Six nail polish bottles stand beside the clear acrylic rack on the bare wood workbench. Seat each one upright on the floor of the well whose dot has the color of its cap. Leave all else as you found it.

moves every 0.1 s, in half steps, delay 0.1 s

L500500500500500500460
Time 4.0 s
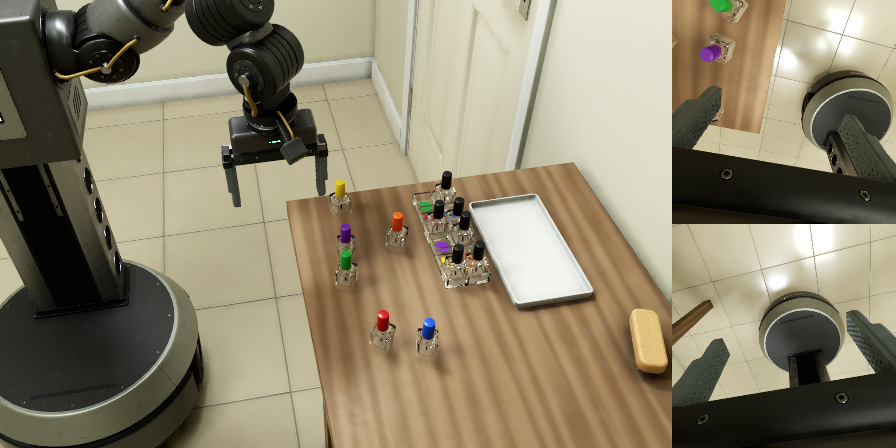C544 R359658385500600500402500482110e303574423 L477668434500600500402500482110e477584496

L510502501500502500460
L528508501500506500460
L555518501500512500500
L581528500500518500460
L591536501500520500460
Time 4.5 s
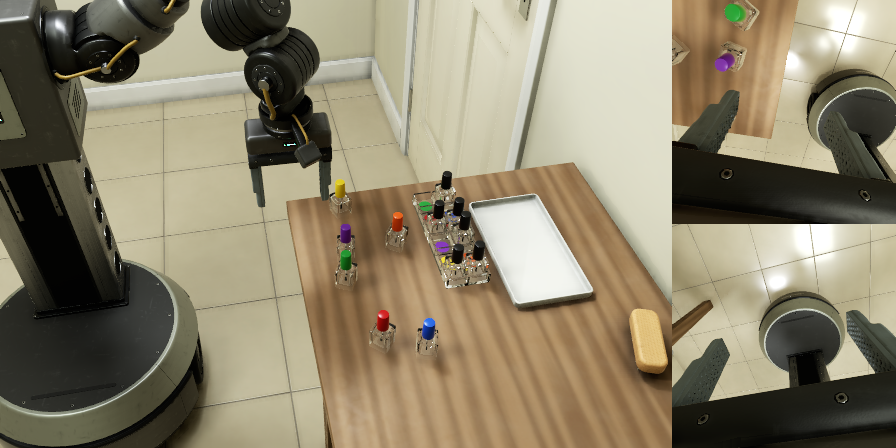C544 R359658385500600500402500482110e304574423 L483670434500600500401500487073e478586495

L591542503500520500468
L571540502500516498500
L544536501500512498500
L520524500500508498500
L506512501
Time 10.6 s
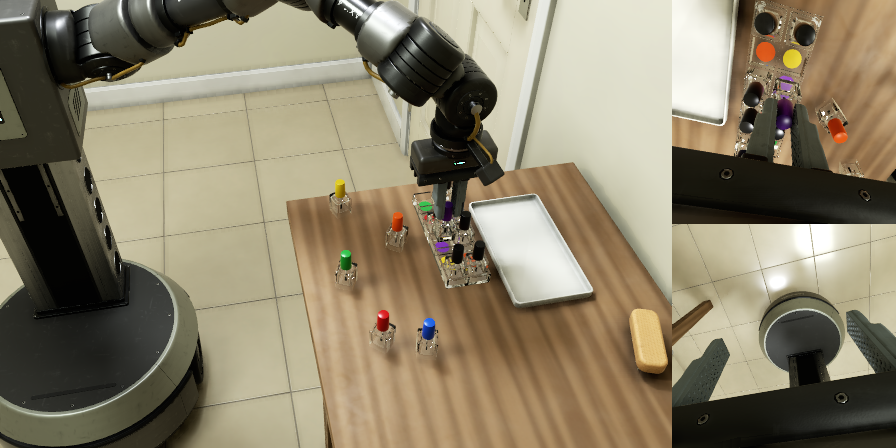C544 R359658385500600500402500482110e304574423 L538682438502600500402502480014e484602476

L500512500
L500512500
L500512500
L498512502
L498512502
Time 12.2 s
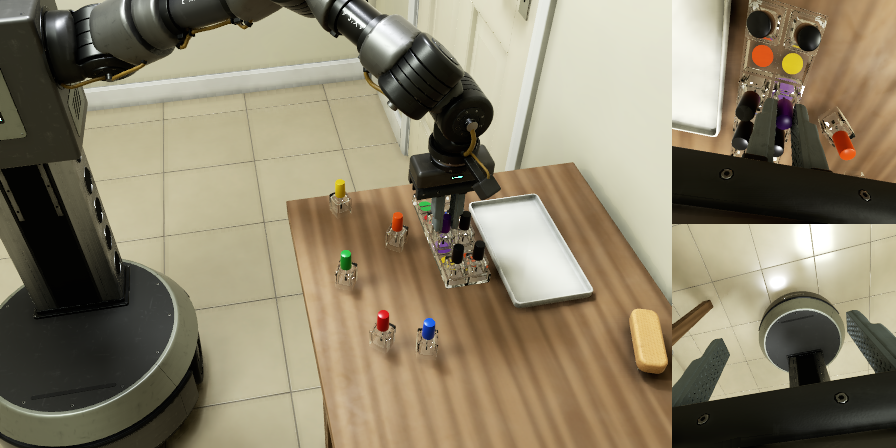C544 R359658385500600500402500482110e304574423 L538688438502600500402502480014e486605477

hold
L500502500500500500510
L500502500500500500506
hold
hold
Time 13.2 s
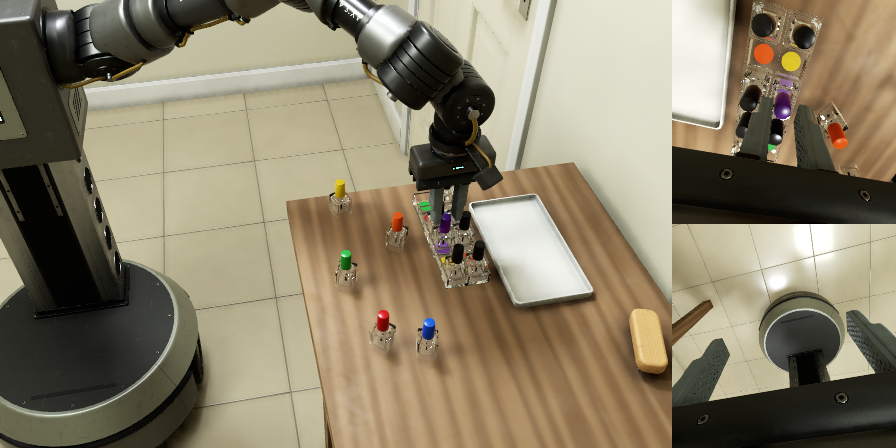C544 R359658385500600500402500482110e304574423 L538682437502600500403502478029e485603476

L462474434494464497500
L459494424491462495500
L456504421491460495500
L456506421489460495500
L456506423489460495500
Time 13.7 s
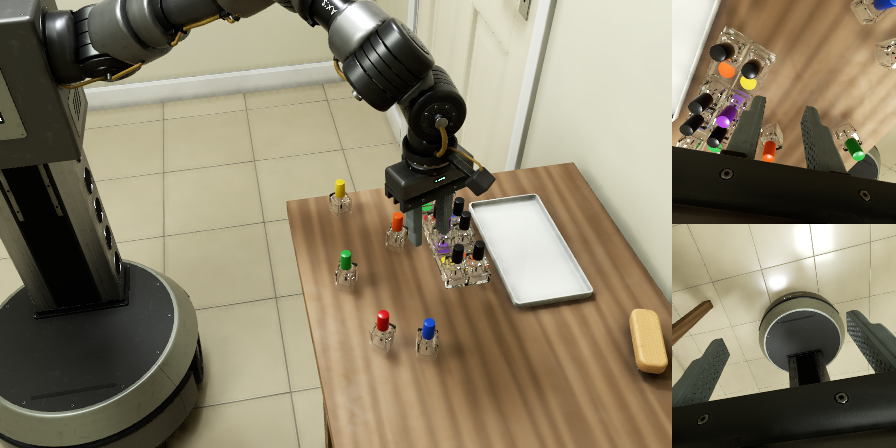C544 R359658385500600500402500482110e304574423 L528678418508600494415503447034e482601472

L456508421489462495500
L456508421491462495500
L456508423491462495500
L457506425489462495500
L462506432492468497500
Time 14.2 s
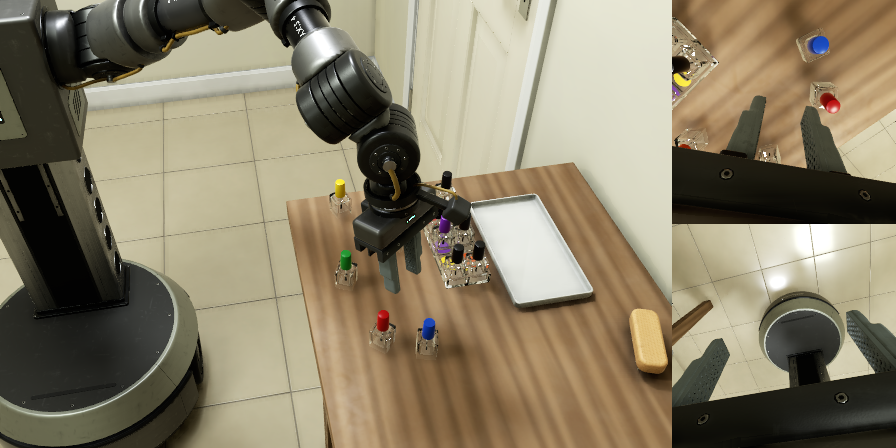C544 R359658385500600500402500482110e304574423 L517680400515598490437502423034e479602462

L472504449494478499500
L482504466496488498500
hold
hold
hold
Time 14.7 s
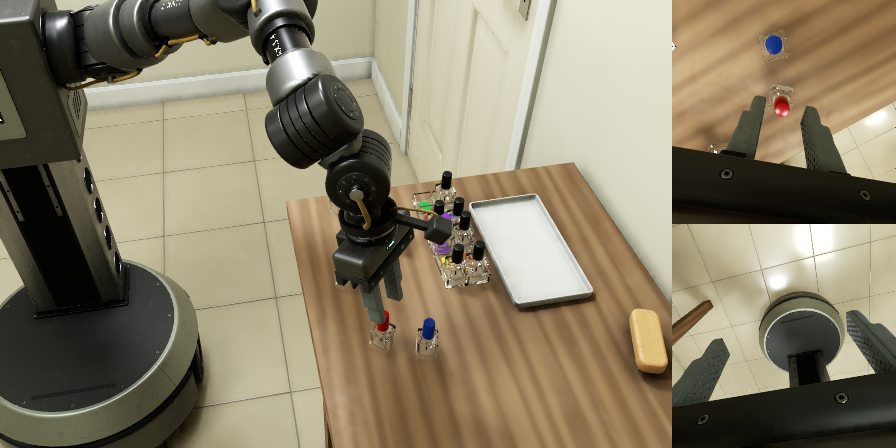C544 R359658385500600500402500482110e304574423 L513681392517598489445500416034e476604457

hold
L498510500500498500500
L496522500
L496536500502496500500
L498540500500496500500
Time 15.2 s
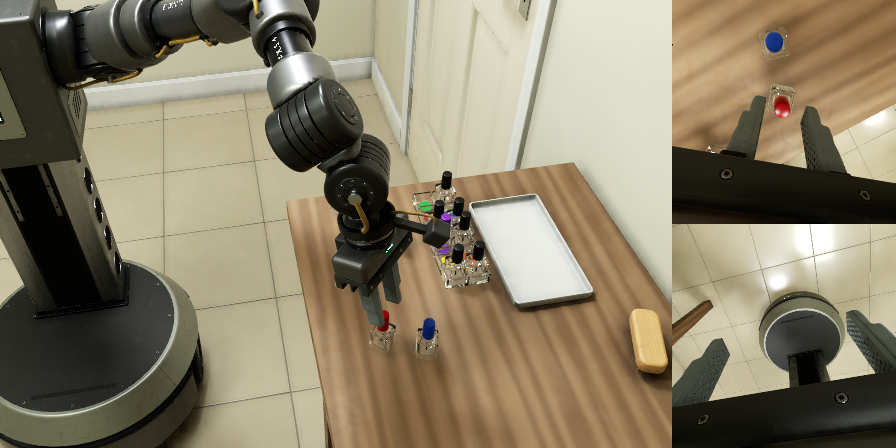C544 R359658385500600500402500482110e304574423 L513684393517598489446500416034e477605457

L498534502500496500500
L500522502
hold
hold
hold
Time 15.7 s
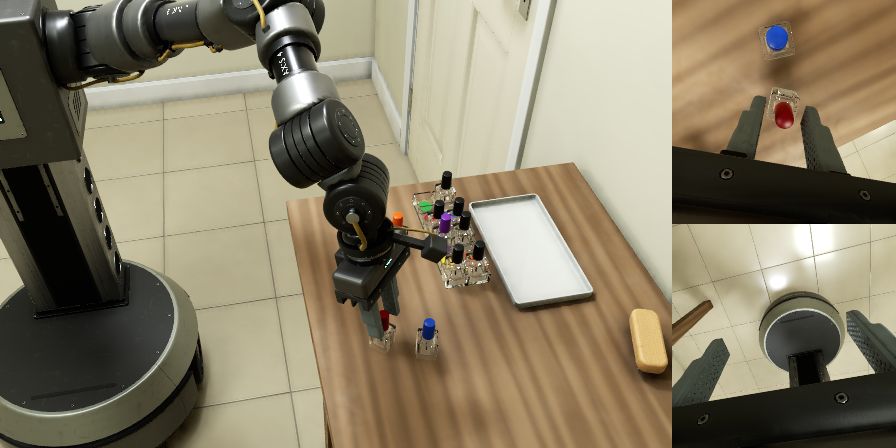C544 R359658385500600500402500482110e304574423 L513689393517598489448500415034e478608457

L498500500500500500466
hold
hold
hold
hold
hold
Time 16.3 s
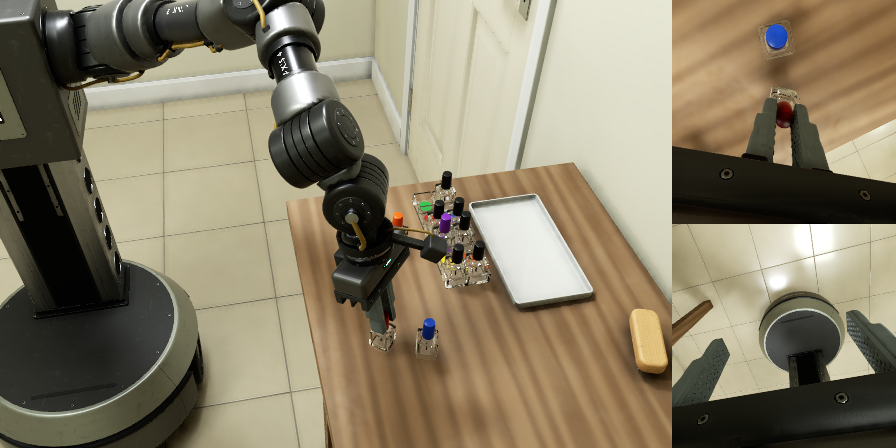C544 R359658385500600500402500482110e304574423 L513689393517598489448500415014e478608457

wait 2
L500474500500504500500
L502448504500510500500
L506418517500522500500
L513408539500532500500
L524418568500538500500
L533440589500538500500
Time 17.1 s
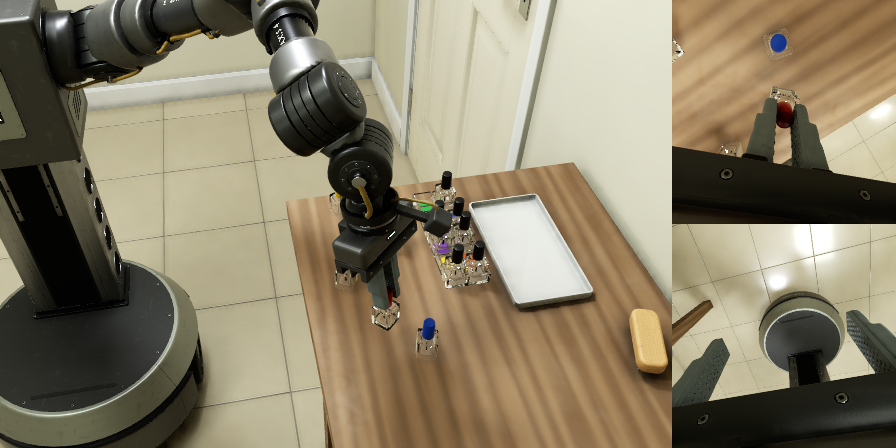C544 R359658385500600500402500482110e304574423 L514676396516598487438500422014e477601462

L539466604502538500500
L541482608502540500500
L541494610502540500500
L541500610500540500500e520500598
L540504612500540500500e513498593
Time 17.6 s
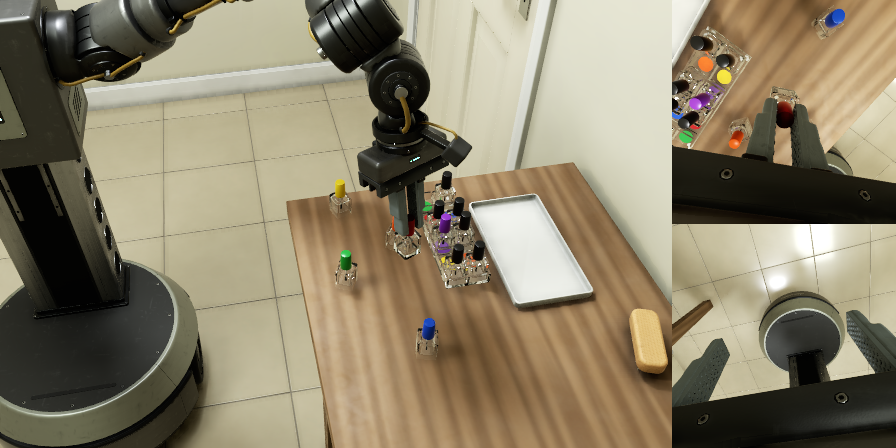C544 R359658385500600500402500482110e304574423 L524668422510598483414500449014e485597490

L540502612500538500500e510504585
L539502610502538500500
L538502602502536500500e503504562
L532502581502526500500e495492543
L521500558500514500500e493490529
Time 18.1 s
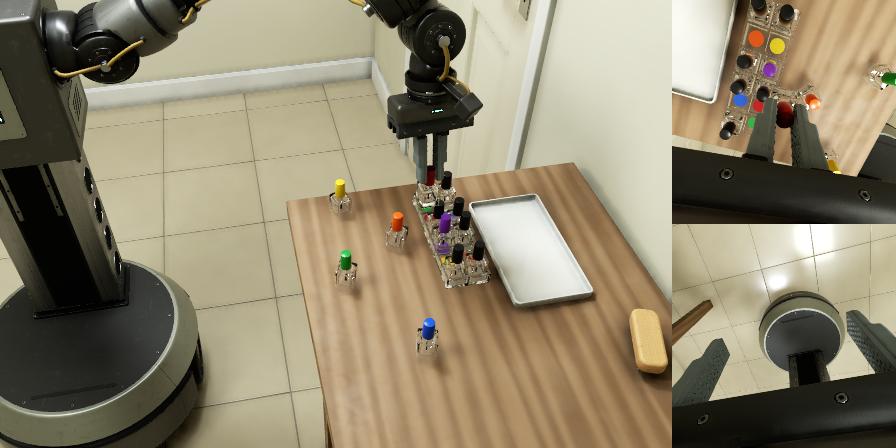C544 R359657385500600500402500482110e304574423 L532669445505598480403500476014e486598505

L510498531
hold
L500498502502500500500
hold
hold
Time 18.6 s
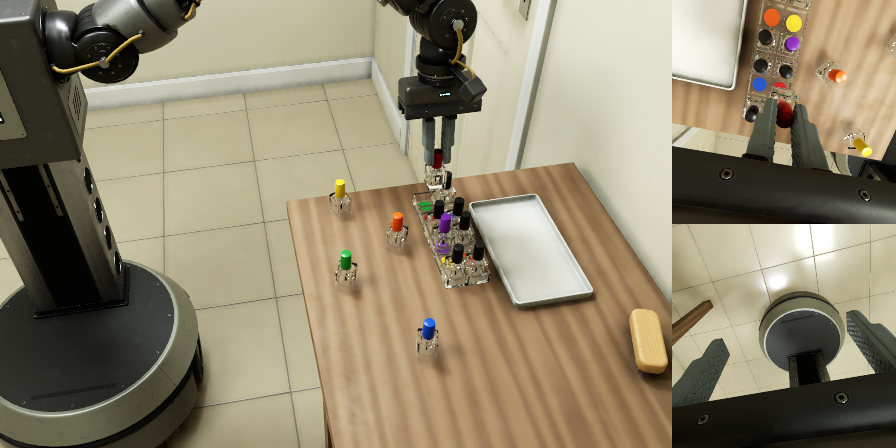C544 R359658385500600500402500482110e304574423 L535669453503598480402500482014e486597509

hold
L500512502498500498500
L500526502496500498500
L500542502494500499500
L500546500
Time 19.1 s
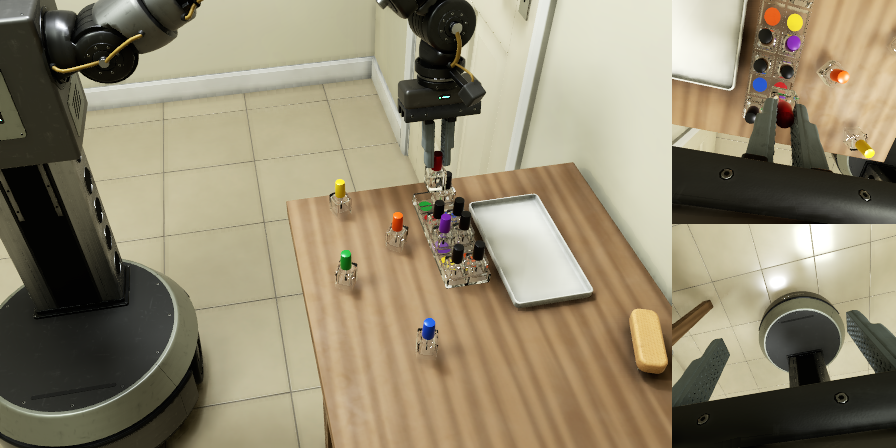C544 R359658385500600500402500482110e304574423 L535671453504598479402500482014e486599511

L500538500
L498524500
L498510500
hold
hold
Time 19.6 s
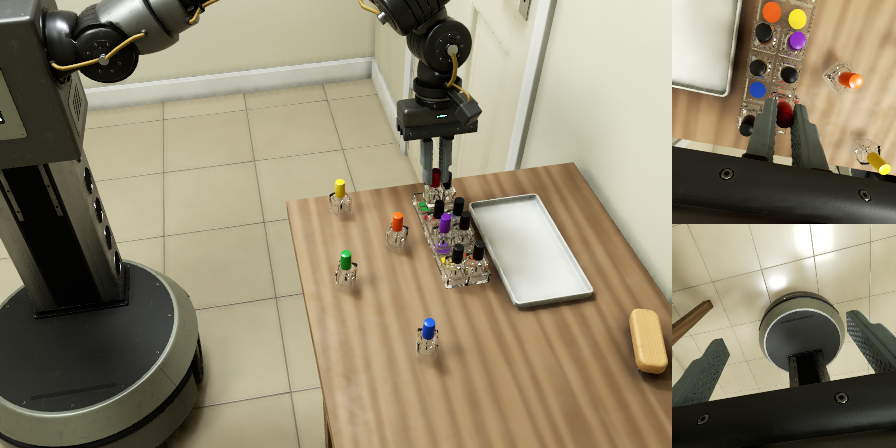C544 R359658385500600500402500482110e304574423 L535679453504597478402500482014e489604514

hold
L500502500
L500506502
L500510502
L498512500
L498512500
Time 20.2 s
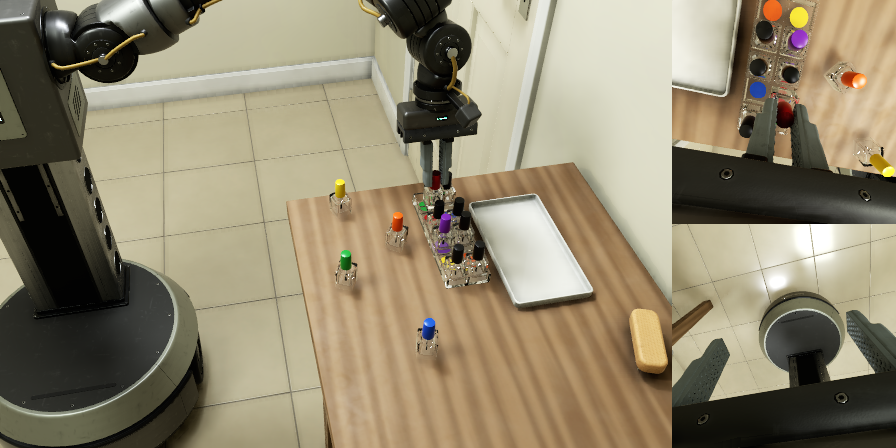C544 R359658385500600500402500482110e304574423 L535680453504597478402500482014e489605514

L498512500
L500512500
L500512500
L500512500
L498512500
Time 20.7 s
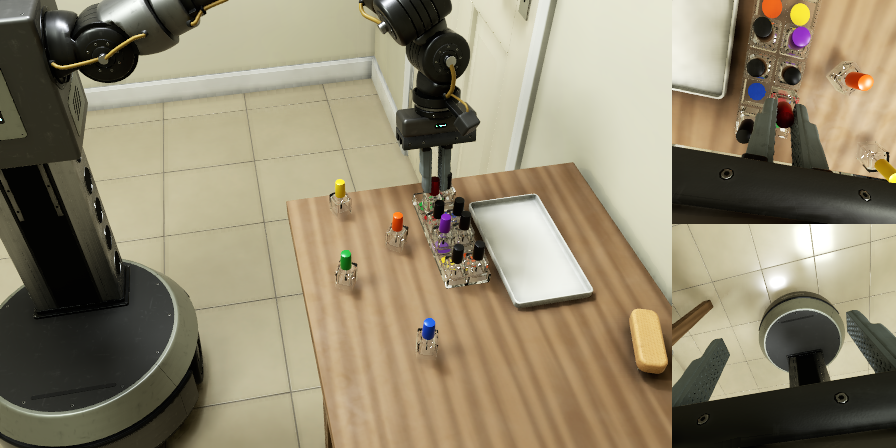C544 R359658385500600500402500482110e304574423 L535683453504597478402500482014e490607515

L498512500
L500512500
L500514500
L500514500
L500512500
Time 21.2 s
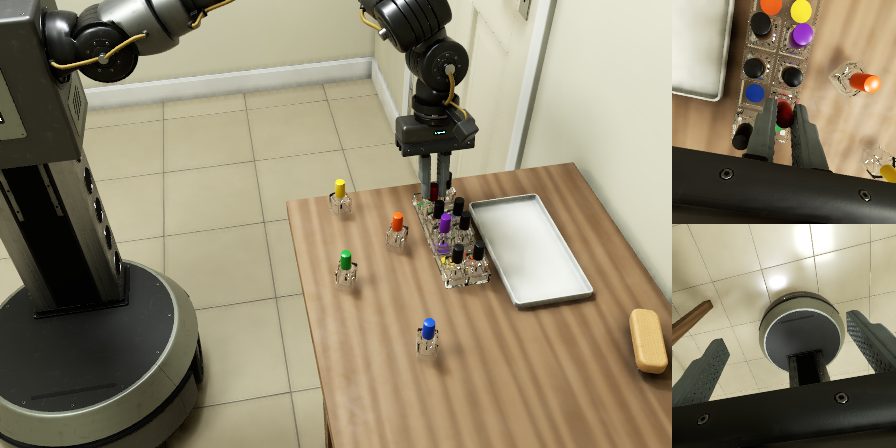C544 R359658385500600500402500482110e304574423 L535686453504597478402500482014e491609515

L500510500
L500506500
hold
hold
L500504500500500500510
L500504500500500500506
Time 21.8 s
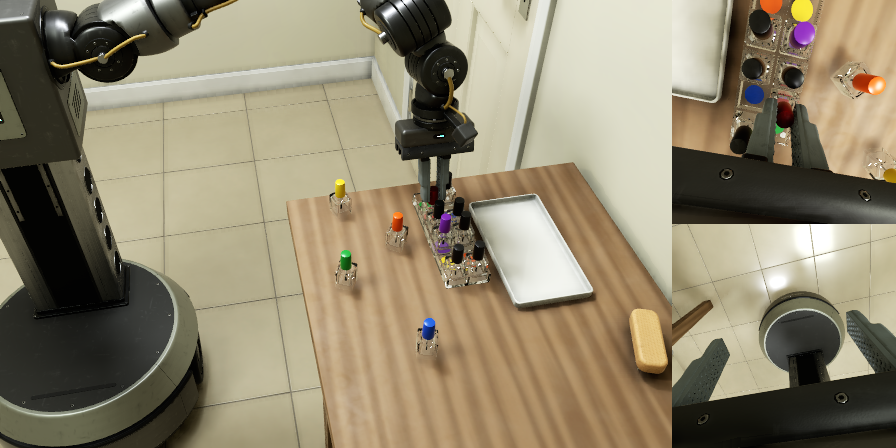C544 R359658385500600500402500482110e304574423 L535688453504597478402500482014e491610515

hold
hold
hold
L498480500
L498454500500500500513
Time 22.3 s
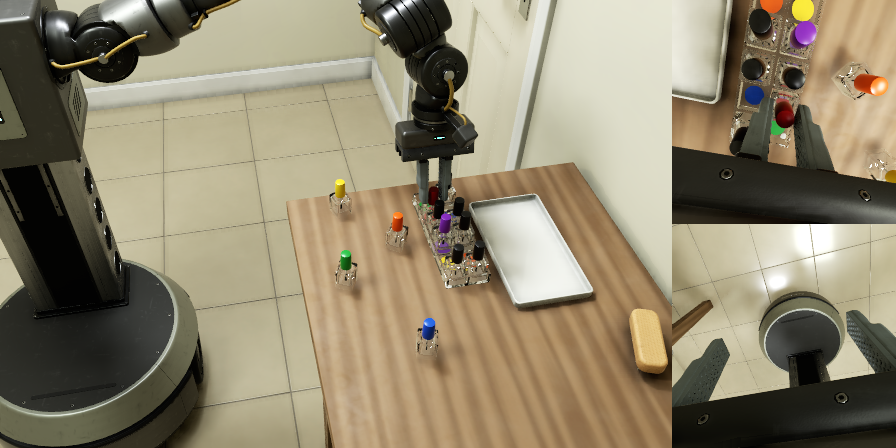C544 R359658385500600500402500482110e304574423 L535688453504597478402500482020e491610515

L482438484504508500500
L457440461508518499500
L432462438514528498500
L416486423516534500500
L412506418518536500500
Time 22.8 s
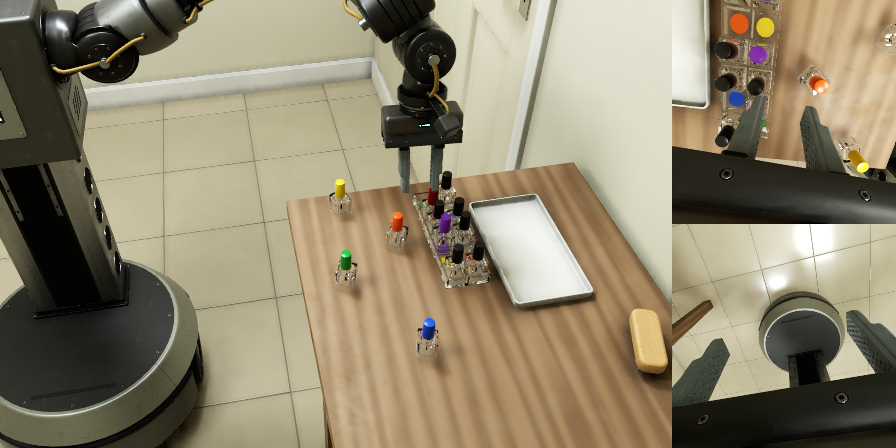C544 R359657385500600500402500482110e304574423 L527677445503599483400502494033e488601509

L411512416518536500500
L412512418516534500500
L412512420516534500500
L425510432512528501500
L445506448508518501500
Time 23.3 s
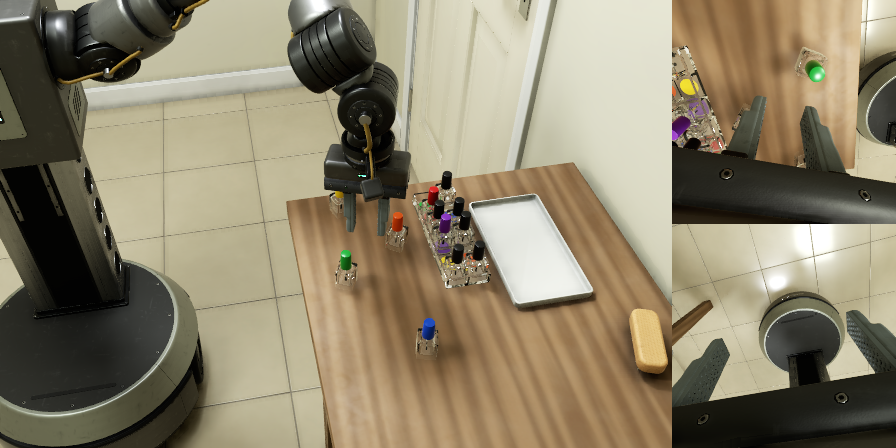C544 R359658385500600500402500482110e304574423 L506680426500600498403501523033e482593486

L470504471502508502500
L489500489500504500500
L498500500
hold
hold
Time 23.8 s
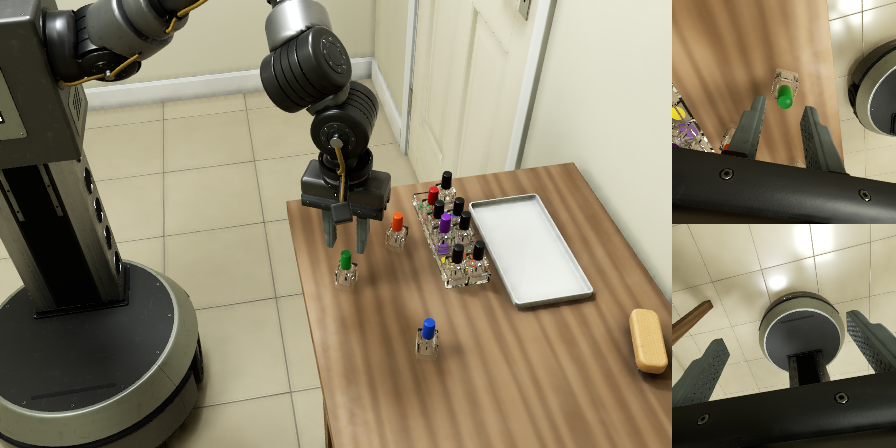C544 R359658385500600500402500482110e304574423 L500681421500600500404500529033e478592478

L500512498
L500524500
L500536500500502500500
L500538500
L500532500
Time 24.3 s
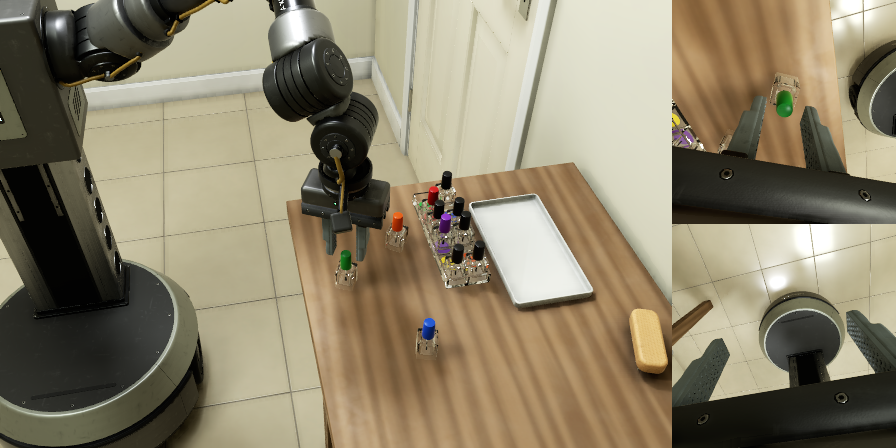C544 R359658385500600500402500482110e304574423 L500686421500600500405500530033e480594477

L500522500
hold
hold
L498500500
L498500500500500500466
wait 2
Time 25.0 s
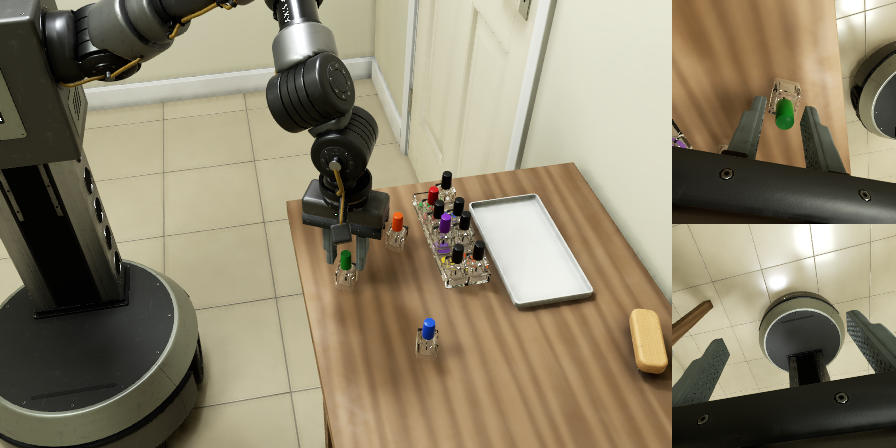C544 R359658385500600500402500482110e304574423 L500689421500600500405500530033e481596477

hold
hold
hold
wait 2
L500476500500498500500
L502450502500494500500
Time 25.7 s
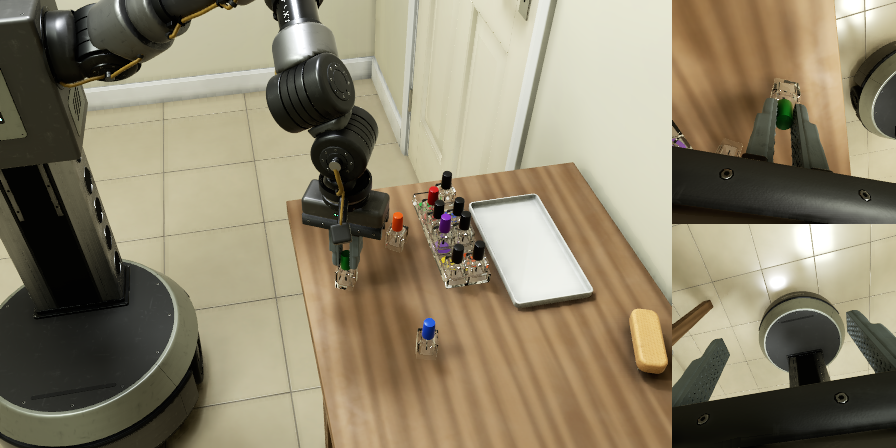C544 R359658385500600500402500482110e304574423 L500689421500600500405500530014e481596477

L512418513500486500500
L524406531500478500500
L543416555500474500500
L559438573500472500500
L571466584500472500500
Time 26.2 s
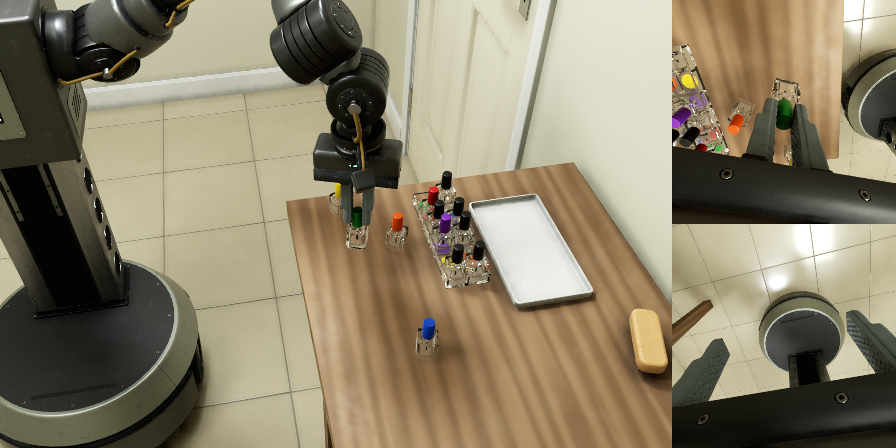C544 R359658385500600500402500482110e304574423 L506671428500600499401500516014e478589483

L575484588502472500500
L575496592502472500500e511506543
L575500592502472500500
L573502590500474500500e508506535
L571504586502474500500e505504526
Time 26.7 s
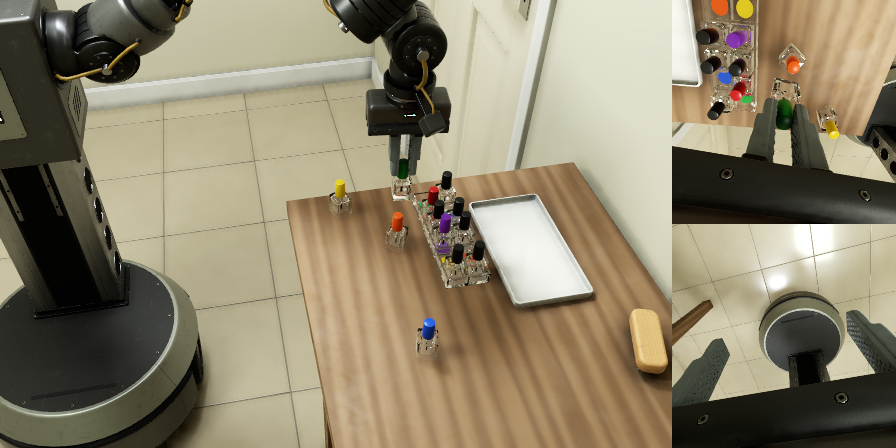C544 R359658385500600500402500482110e303574423 L525668451499600499400499491014e481590496

L557502570502482498500e504502518
L540502548502488498500e503504510
L519500524
hold
L500498502
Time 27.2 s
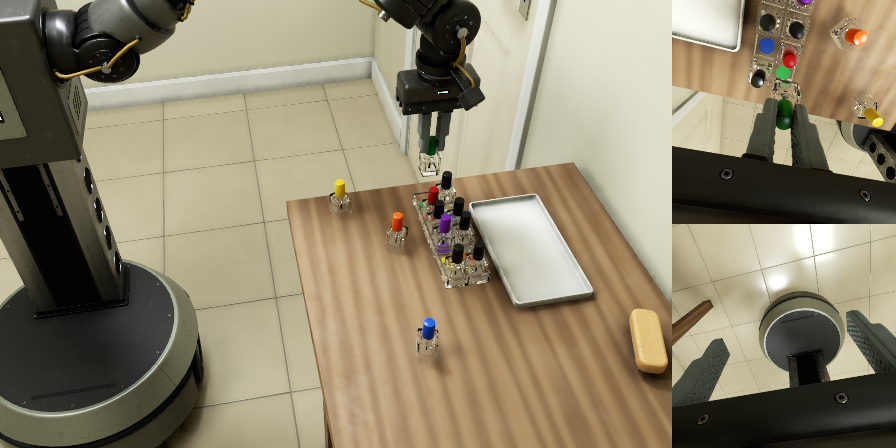C544 R359658385500600500402500482110e304574423 L534669461500600500402500481014e482590499

hold
hold
L500514500
L500528500
L500542500
L500546500
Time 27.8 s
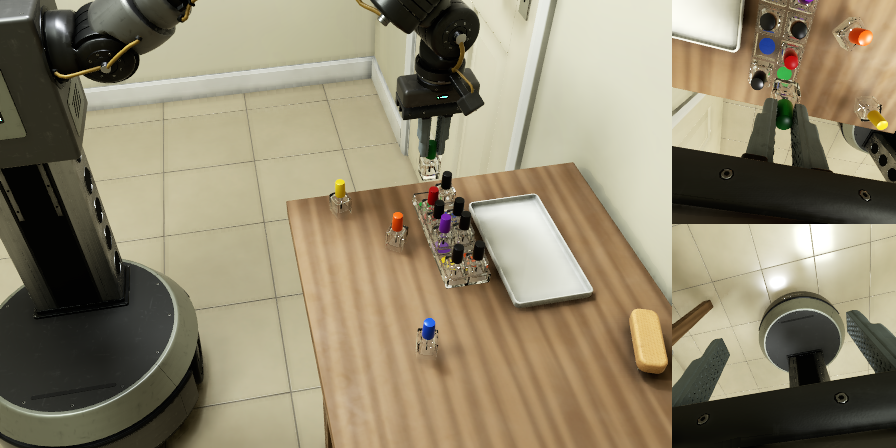C544 R359658385500600500402500482110e304573423 L534673461500600500402500481014e483593500

L498538500
L498526500
hold
L500504500
hold
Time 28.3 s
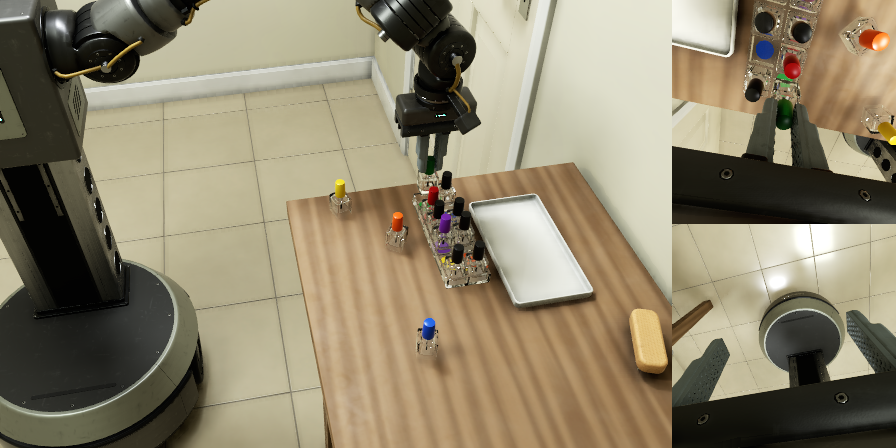C544 R359658385500600500402500482110e304573423 L534679461500600500402500481014e485596501

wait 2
L498500500
L498504500
L498508500
L498512500
L500512500
L500512500
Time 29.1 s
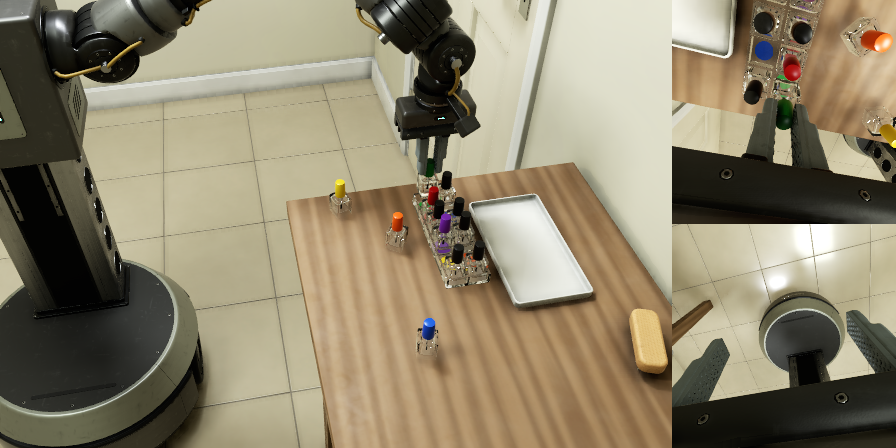C544 R359658385500600500402500482110e304573423 L534681461500600500402500481014e486597502

L500512500
L498512500
L498512500
L498512500
L500512500
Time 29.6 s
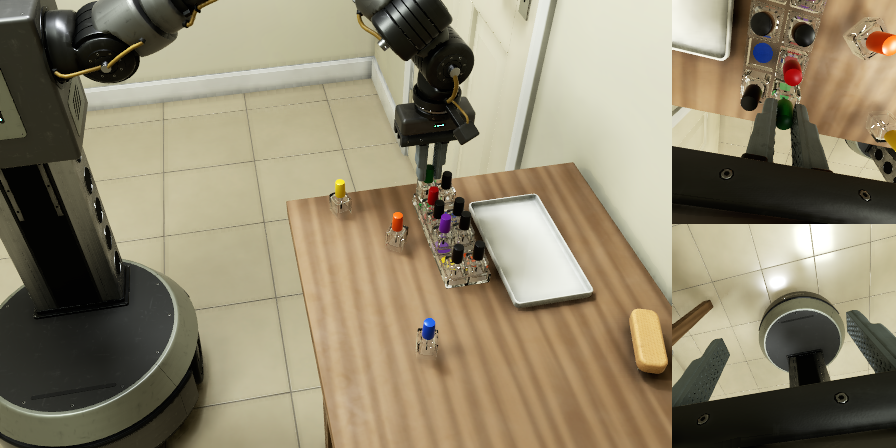C544 R359658385500600500402500482110e304573423 L534683461500600500402500481014e487598502

L500512500
L500512500
L498512500
L498512500
L498512500
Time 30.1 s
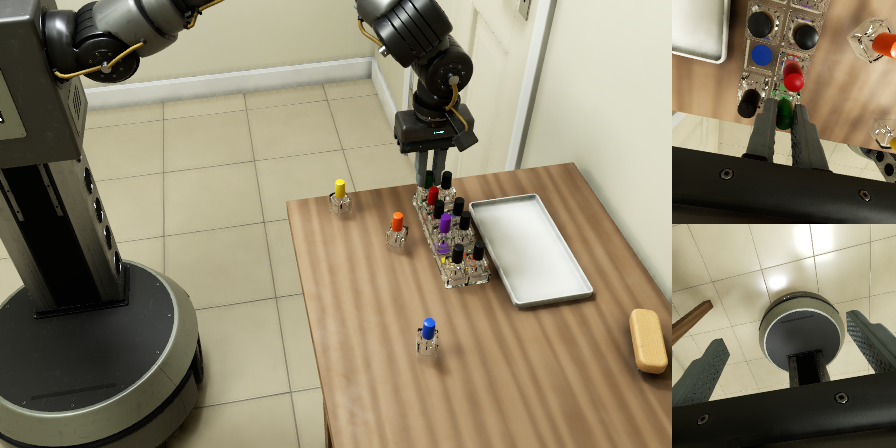C544 R359658385500600500402500482110e304573423 L534687461500600500402500481014e488601503

L500512500
hold
hold
hold
L502502500500500500500
hold
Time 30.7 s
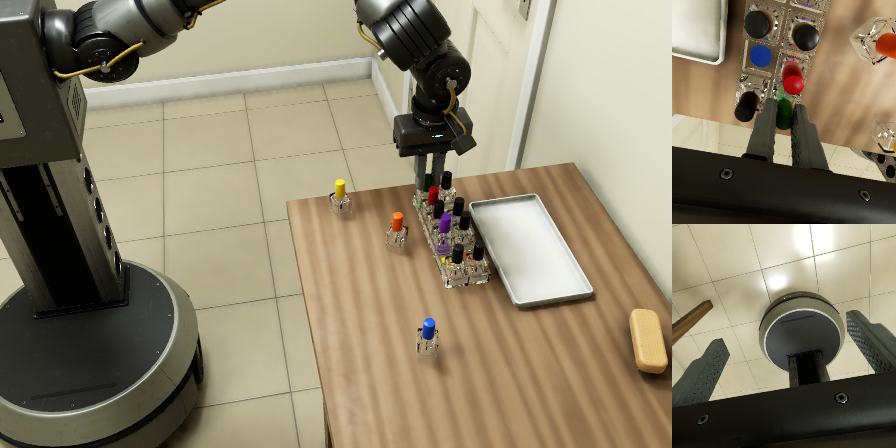C544 R359658385500600500402500482110e304573423 L534688461500600500402500481014e488601503

hold
hold
hold
L500500500
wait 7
L500500500500500500510
L500500500500500500506
hold
hold
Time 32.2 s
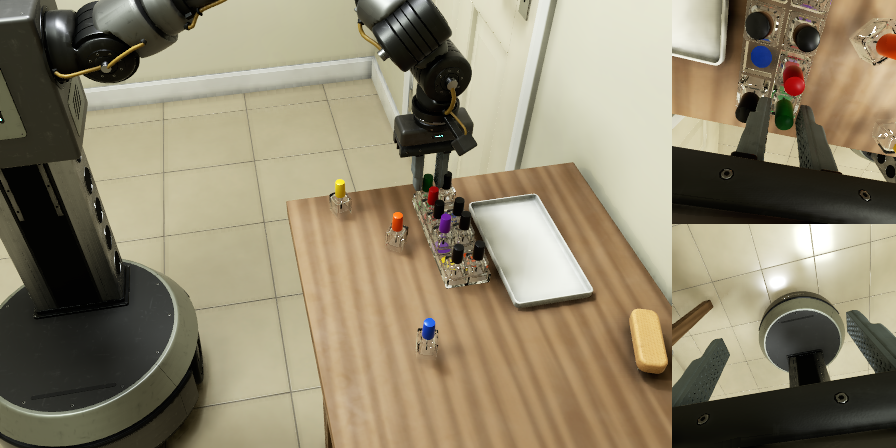C544 R359658385500600500402500482110e304573423 L534688461501600500402501481024e488601503

hold
hold
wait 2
L498494500
L498476500500500502500
L492456501500498502513
